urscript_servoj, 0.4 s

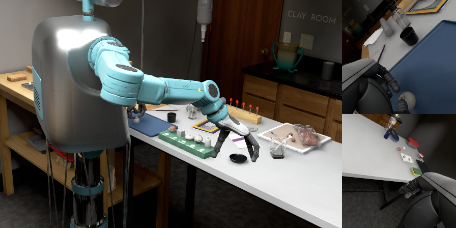R joints 77 108 -92 127 53 -52 58, 323 -504 222, 0 1 -100, 91 -42 0, 96, tips 15 -12 123, 21 106 124, 4 106 125. L joints 25 73 -73 119 5 -58 98, 331 364 18, 0 0 -100, -94 -35 1, 9, tips 17 -30 106, 18 -64 108, 7 -44 74. Torso joints 570. Base. Camera -394 -1588 829, 39 85 -35, 91 -41 4
servoj([1.3508, 1.8900, -1.5973, 2.2126, 0.9319, -0.9117, 1.0165]) # right
rq_move(0) # right
set_thumb([0.015, -0.012, 0.123]) # right
set_index([0.021, 0.106, 0.124]) # right
set_middle([0.004, 0.106, 0.125]) # right
servoj([0.4310, 1.2705, -1.2812, 2.0781, 0.0809, -1.0107, 1.7146]) # left
rq_move(232) # left
set_thumb([0.017, -0.030, 0.106]) # left
set_index([0.018, -0.064, 0.108]) # left
set_middle([0.007, -0.044, 0.074]) # left
set_torso([0.570])
set_base([0.000, 0.000, 0.0000])

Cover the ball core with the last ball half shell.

servoj([0.4278, 1.2693, -1.2817, 2.0760, 0.0747, -1.0092, 1.7182]) # left
rq_move(250) # left
set_thumb([0.017, -0.035, 0.106]) # left
set_index([0.018, -0.059, 0.108]) # left
